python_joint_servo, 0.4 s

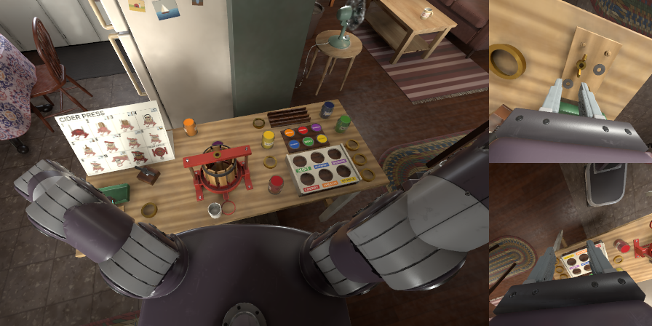R joints 59 1 28 118 1 33 -60, 209 -433 380, 0 0 -100, 0 100 0, 60. L joints 58 73 29 57 0 21 -37, 290 553 49, 0 0 -100, -35 94 0, 33. Torso joints 908. Base. Camera 8 1 967, 50 0 -87, -1 -100 0
right.servo_j([1.032, 0.016, 0.497, 2.052, 0.012, 0.579, -1.042])
right.gripper.move(0.060)
left.servo_j([1.008, 1.270, 0.502, 1.000, -0.002, 0.370, -0.651])
left.gripper.move(0.033)
torso.move(0.908)
base.move(0.000, 0.000, 0.000)

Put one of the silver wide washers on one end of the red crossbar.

right.servo_j([1.032, 0.016, 0.497, 2.052, 0.011, 0.579, -1.041])
left.servo_j([0.999, 1.292, 0.491, 0.980, -0.002, 0.377, -0.642])
